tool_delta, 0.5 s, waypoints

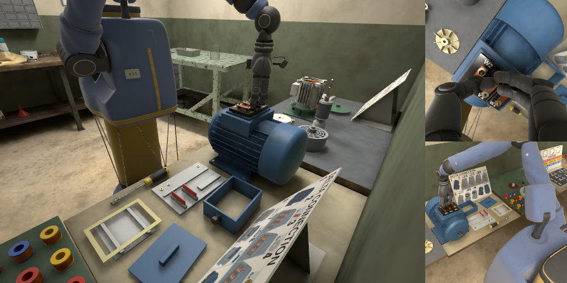R 166 267 739, 0 100 0, -10 0 -100, 0, tips 0 -12 158, 15 5 157, -15 13 161. Camera 534, 1 51 86, 100 -2 0

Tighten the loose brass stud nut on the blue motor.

R496506501499500606500t500522484i500487493m500476486
